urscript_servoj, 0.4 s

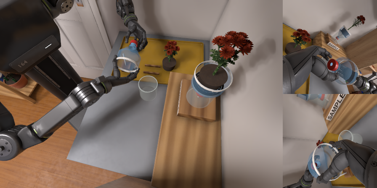R joints 55 15 -70 100 -103 32 -72, 424 208 220, -41 90 12, 66 39 -65, 81, tips 14 -14 101, 18 91 102, 4 89 105, -10 86 103, -23 85 87. L joints 153 41 136 135 -86 -70 -84, 380 303 229, 39 -91 -10, -87 -40 27, 51, tips 13 -7 104, 20 -71 105, 5 -71 105, -9 -34 54, -18 -33 49. Torso joints 689. Base. Camera 728 -19 680, -33 31 -89, 76 64 -6
servoj([0.9554, 0.2599, -1.2273, 1.7433, -1.7990, 0.5555, -1.2591]) # right
rq_move(0) # right
set_thumb([0.014, -0.014, 0.101]) # right
set_index([0.018, 0.091, 0.102]) # right
set_middle([0.004, 0.089, 0.105]) # right
set_ring([-0.010, 0.086, 0.103]) # right
set_little([-0.023, 0.085, 0.087]) # right
servoj([2.6729, 0.7196, 2.3703, 2.3637, -1.5033, -1.2229, -1.4729]) # left
rq_move(94) # left
set_thumb([0.013, -0.007, 0.104]) # left
set_index([0.020, -0.071, 0.105]) # left
set_middle([0.005, -0.071, 0.105]) # left
set_ring([-0.009, -0.034, 0.054]) # left
set_little([-0.018, -0.033, 0.049]) # left
set_torso([0.689])
set_base([0.000, 0.000, 0.0000])

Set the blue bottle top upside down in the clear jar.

servoj([0.8855, 0.2830, -1.2864, 1.7486, -1.9428, 0.2036, -1.5927]) # right
rq_move(13) # right
set_thumb([0.011, 0.001, 0.104]) # right
set_index([0.017, 0.077, 0.106]) # right
set_middle([0.004, 0.074, 0.106]) # right
set_ring([-0.010, 0.080, 0.104]) # right
set_little([-0.023, 0.086, 0.087]) # right
servoj([2.6791, 0.5539, 2.3516, 2.3793, -1.5490, -1.1120, -1.0462]) # left
rq_move(93) # left
set_middle([0.005, -0.070, 0.105]) # left
set_ring([-0.009, -0.034, 0.056]) # left
set_little([-0.018, -0.033, 0.050]) # left
set_base([0.000, 0.000, -0.0001])
